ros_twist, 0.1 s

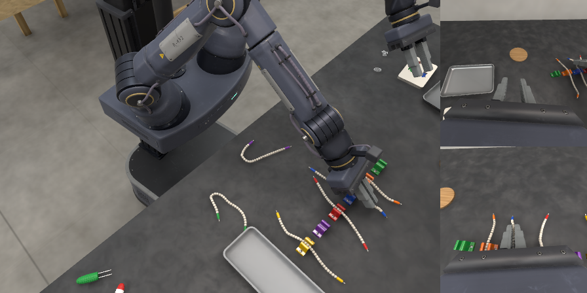R 675 -98 35, 72 1 -70, 1 -100 0, 5. L 617 243 147, 72 -27 -64, -35 -94 0, 27. Camera 640 -595 793, -35 44 -82, 79 61 -1

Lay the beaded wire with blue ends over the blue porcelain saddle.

right_twist: {linear: {x: 0.054, y: -0.004, z: -0.026}, angular: {x: -0.04, y: -0.08, z: -0.07}}
right_gripper: {position: 0.020}
left_twist: {linear: {x: 0.000, y: 0.000, z: 0.000}, angular: {x: 0.00, y: 0.00, z: 0.00}}
left_gripper: {position: 0.027}
